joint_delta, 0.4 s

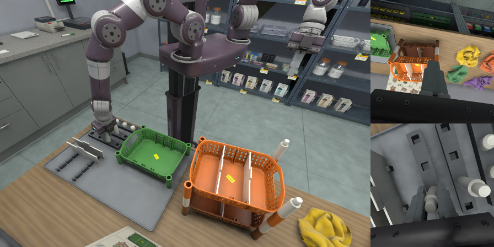R joints 104 57 49 62 -78 16 -41, -93 -566 66, -30 -8 -95, -23 97 -1, 22. L joints -20 4 29 100 29 36 -71, 415 -5 428, 13 -34 -93, 93 36 0, 0. Torso joints 922. Base. Camera 567 -671 680, -52 51 -68, 67 74 5

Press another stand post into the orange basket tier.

R489431521546500502506478 L501501500499501500498500 B500500500
